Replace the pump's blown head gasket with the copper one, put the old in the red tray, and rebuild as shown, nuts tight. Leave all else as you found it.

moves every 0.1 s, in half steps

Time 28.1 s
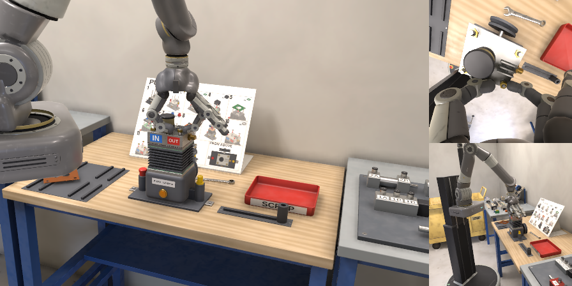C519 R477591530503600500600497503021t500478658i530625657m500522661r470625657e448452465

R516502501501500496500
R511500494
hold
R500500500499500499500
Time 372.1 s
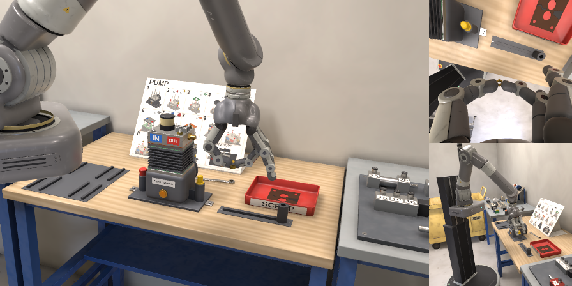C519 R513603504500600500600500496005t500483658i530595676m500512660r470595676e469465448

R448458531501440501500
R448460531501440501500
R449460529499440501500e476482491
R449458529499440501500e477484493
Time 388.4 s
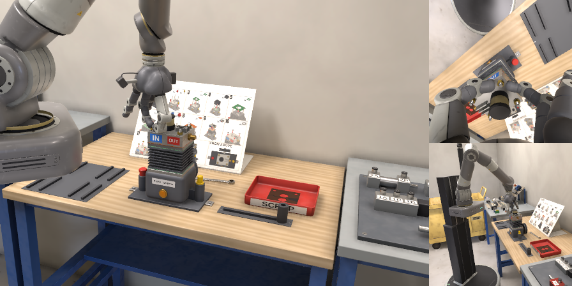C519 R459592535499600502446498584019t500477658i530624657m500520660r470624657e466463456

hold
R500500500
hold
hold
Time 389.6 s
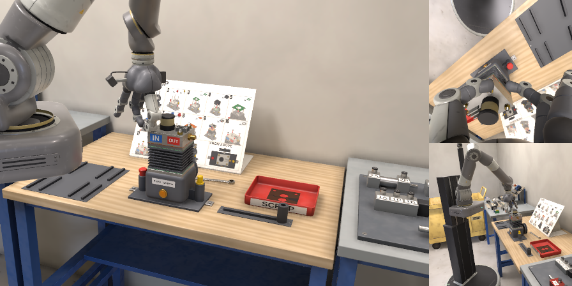C519 R452592537501600500446500584020t500477658i530624657m500520660r470624657e465461459

R525500452t500502499
R544498475
R534500507499500501500t500499500
R515502525
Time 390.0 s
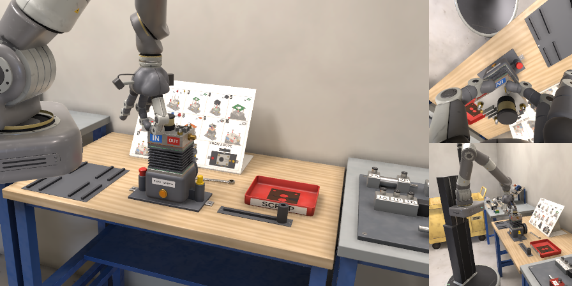C519 R458592531500600500446499584018t500479658i530624657m500519660r470624657e465461453

R517500526
R530500527m500503501
R524500539
R496504534
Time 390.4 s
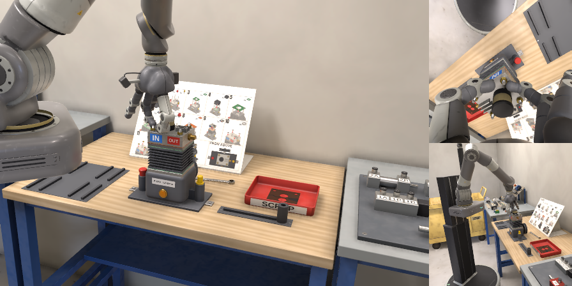C519 R462592536500600500446500584020t500478658i530624657m500521660r470624657e467463457

R471500511e499502513
R463498490m500499500e491494498
R462500495
R464500510t500503499
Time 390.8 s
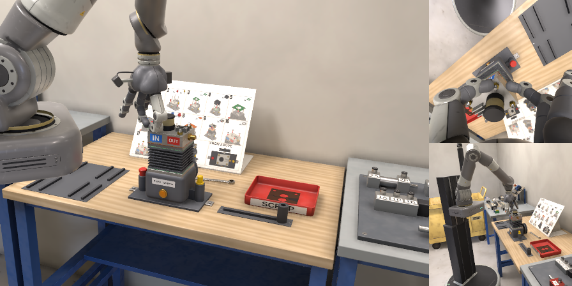C519 R455592537500600500446500584023t500474659i530624657m500520660r470624657e466463459

R478500488
R498502455t500505498
R525500452t500501500
R544498475
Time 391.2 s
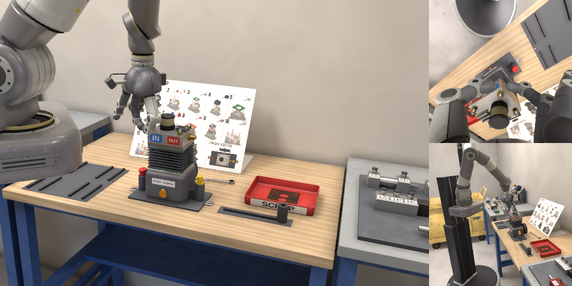C519 R455592530500600500446500584018t500478658i530624657m500520660r470624657e464460454

R534500507
R515502525
R518500527
R527500524
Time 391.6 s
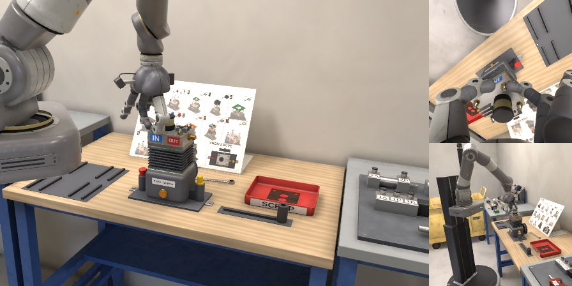C519 R459592533500600500446500584020t500478658i530624657m500521661r470624657e466462455

R511502526
R486500528
R471498511e499500513
R467500492
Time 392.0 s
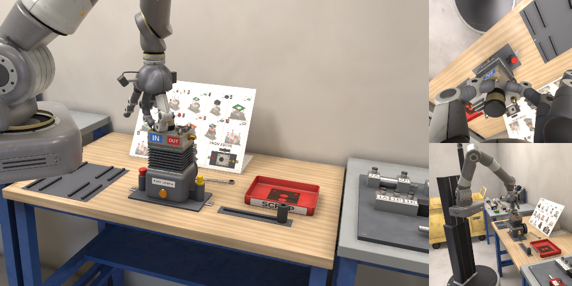C519 R459591538500600500446500584021t500476659i530624657m500520660r470624657e467463459

R462502497t500502499
R465502511
R478502488t500505498
R495500455t500507498
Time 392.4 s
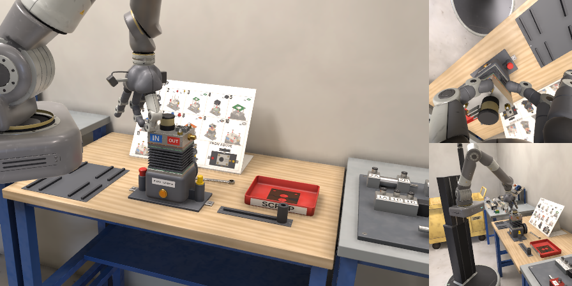C519 R453592537500600500446500584021t500476658i530624657m500520660r470624657e465462459

R525500452t500503499
R544500475t500501500
R533500508t500499500
R514500523
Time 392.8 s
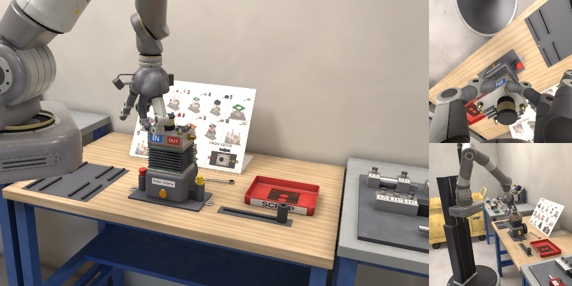C519 R458592531499600500446499584018t500479658i530624657m500520659r470624657e465461453

R518500525
R528500523
R519500520503502500500e513512501
R488502508504502504500e508508497
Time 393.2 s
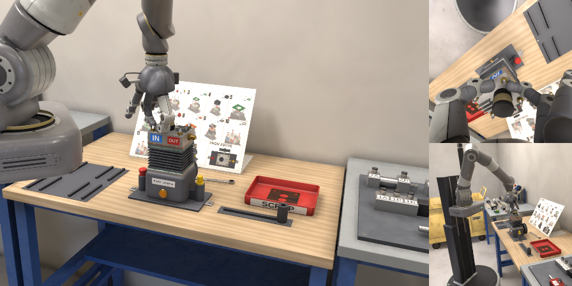C519 R461592535499600501446499584020t500478658i530624657m500521660r470624657e467463455

R482500502e501500499
hold
hold
hold
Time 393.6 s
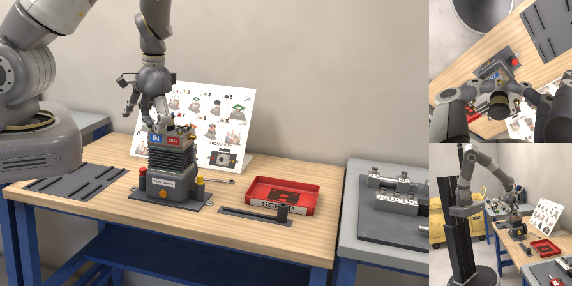C519 R459592536499600502446497584019t500478658i530624657m500520660r470624657e467463455

hold
hold
R499496501499500499500
R499494501496492496500
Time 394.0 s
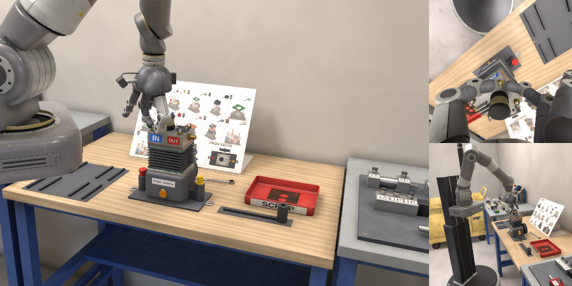C519 R459591536499600502446498584019t500478658i530624657m500520660r470624657e467463455

R499496501497458497500
R500498500499430499500
R501500499500450500500
R500500500500484500500
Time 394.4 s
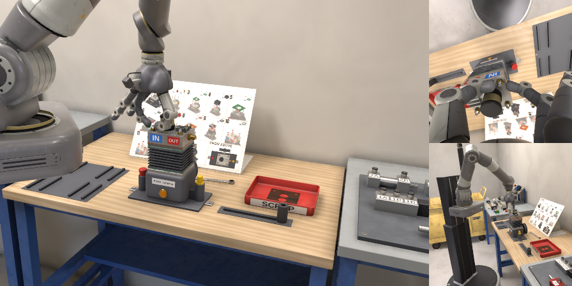C519 R459591536500600500420500560019t500478658i530624657m500520660r470624657e469465455

hold
R500500500
hold
hold
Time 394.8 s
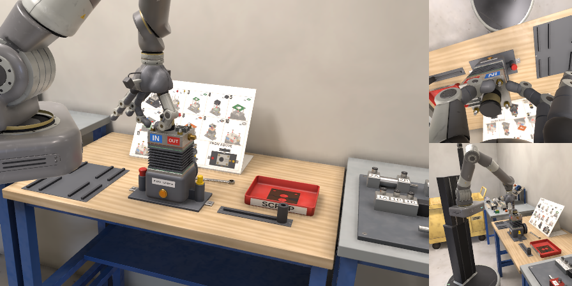C519 R459591536500600500420500559019t500478658i530624657m500520660r470624657e469465455

Rt500504500m500496500
Rt500505500m500495500
Rm500495500
Rt500504500m500495500
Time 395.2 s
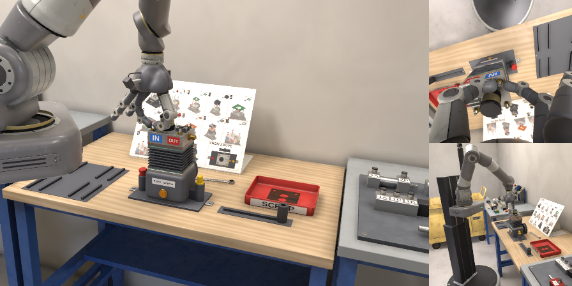C519 R459591536500600500420500559010t500482658i530624657m500515660r470624657e469465455

Rt500503500m500495500
Rt500498500m500495500
Rt500500499m500499499
Rt500507495i500498502m500488492r500497503
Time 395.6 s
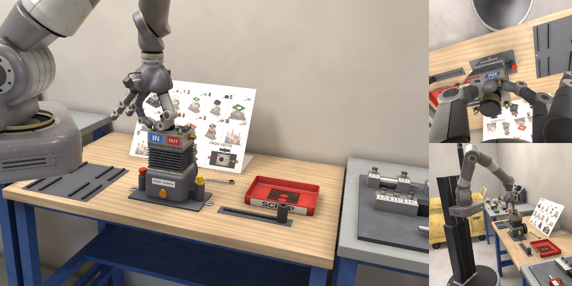C519 R459591536500600500420500559007t500482658i530624657m500512660r470624657e469465455

Rt500515491i500495505m500478484r500494505
Rt500520487i500491507m500470477r500493506
R500500500500502500500i500492507r500492506
R500500500500516500500t500521487i500492506m500469477r500492506
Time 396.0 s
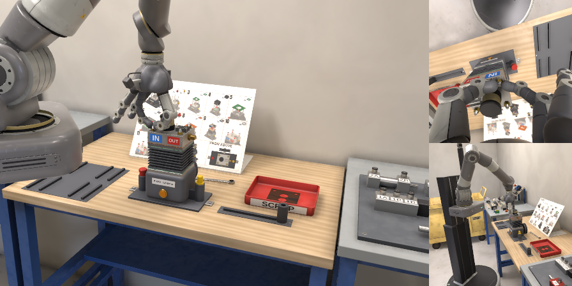C519 R459591536500600500421500561007t500483658i530616665m500513660r470616664e469465456

R500500500500530500500i500492506r500492506e496498502
R500500500500536500500i500492505r500492505
R500500500500538500500i500493504r500492505
R500500500500538500500i500494503r500492505
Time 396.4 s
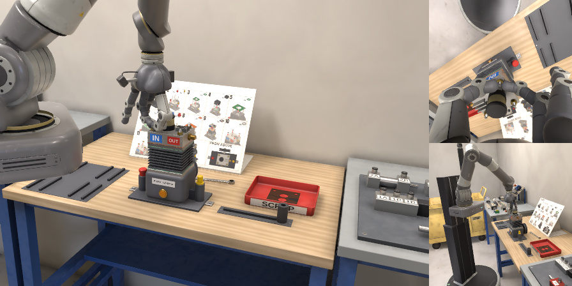C519 R459591536500600500441500581005t500484658i530605671m500512660r470606670e467463456

R500500500500538500500i500494503r500492505
R500500500500538500500i500493503r500492504
R500500500500536500500i500493503
R500500500501536501500i500494503
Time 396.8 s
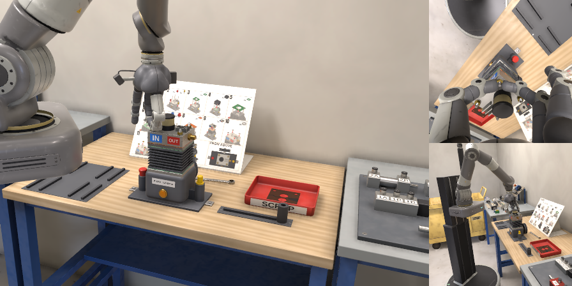C519 R459591536500600500467500594005t500484658i530597675m500512660r470597675e464461458

R500500500501536501500r500497501e496496502
R500500500500522500500
hold
hold
hold
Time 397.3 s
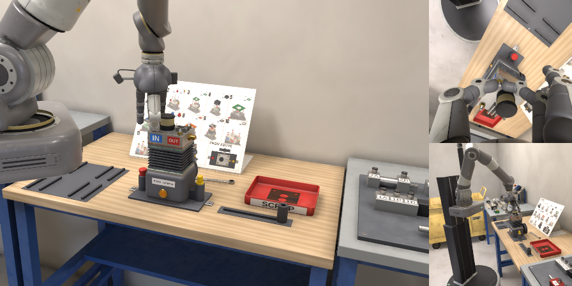C519 R459591536500600500479500598005t500484658i530595676m500512660r470595676e463460458

hold
Rt500510494m500483490
Rt500501500m500499500
Rt500498500m500501500
Rt500497500m500503500
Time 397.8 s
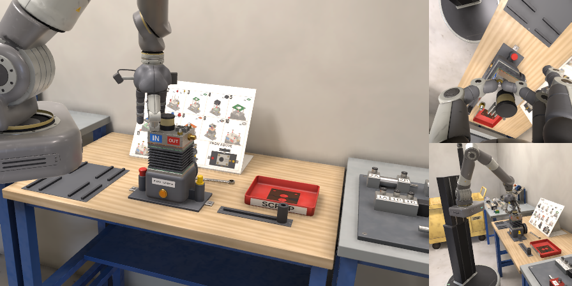C519 R459591536500600500480500598006t500483659i530595676m500512661r470595676e463460458

Rt500496500m500505500
Rt500496500i500509496m500506500r500509496
Rt500498500i500517491m500504500r500517491
Rt500500499i500518489r500517490
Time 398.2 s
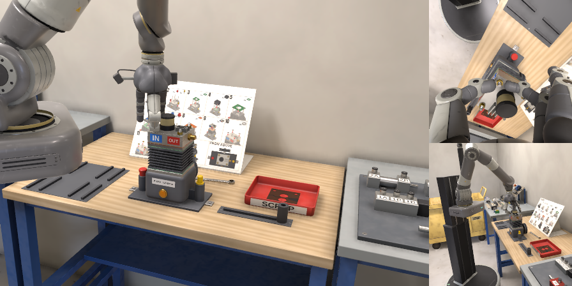C519 R459591536500600500480500598016t500479658i530607671m500518661r470607670e463460458

Ri500515490r500516489
Ri500513490r500514490
R500500500500478500500i500510492r500510492
R500500500500440500500r500506495
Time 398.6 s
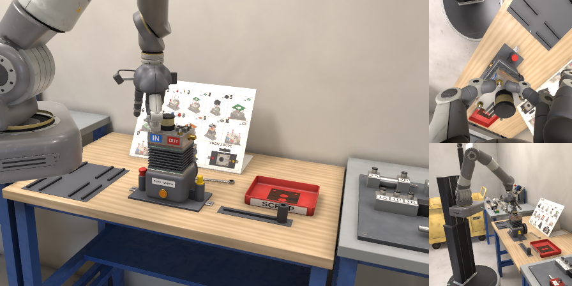C519 R459591536500600500466500594015t500480658i530622659m500518661r470622660e464461458

R501500499500414500500i500503497
R501500499500406500500r500504496e530524484
R500500500500428500500i500501499r500503497
R499500499500468500500r500503497
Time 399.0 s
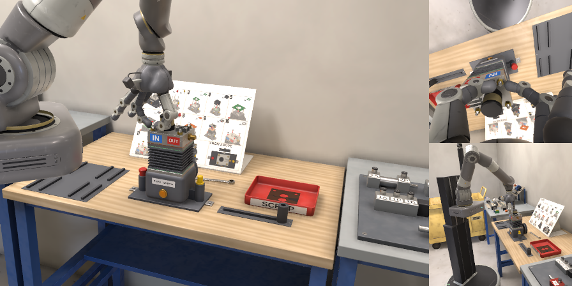C519 R459591536500600500420500560015t500480658i530624657m500518661r470622660e470465455

Rr500504496
hold
R500500500500500500500
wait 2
Rt500505500m500494499r500503497
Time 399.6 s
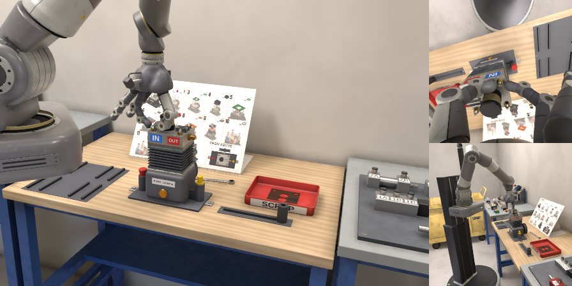C519 R459591536500600500419500559015t500480658i530625657m500518661r470622659e470465455

hold
hold
Rt500499500m500495500
Rt500502498i500499501m500495497r500503497
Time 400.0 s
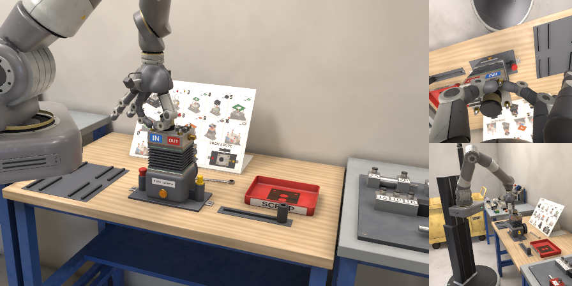C519 R459591536500600500419500559008t500483658i530625657m500513660r470621660e470465455

Rt500510494i500494505m500483490r500499500
Rt500517489i500493506m500474481r500496503
R500500500t500519487i500492506m500471478r500494505
R500500500500508500500t500521487i500492506m500469477r500495504
